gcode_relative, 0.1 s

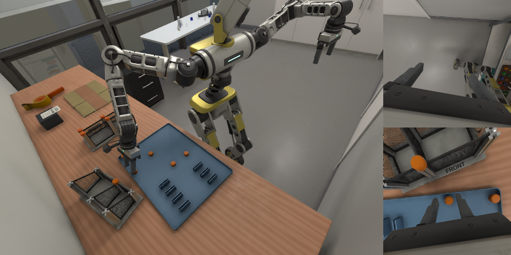R 82 -616 877, 7 -34 -94, -98 -21 0, 42. L 300 431 1069, 0 0 -100, 0 -100 0, 110. Base. Camera 676 -583 1551, -63 34 -70, 58 80 -13

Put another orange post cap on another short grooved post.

T1 G91 G1 X0.0 Y0.1 Z-1.1
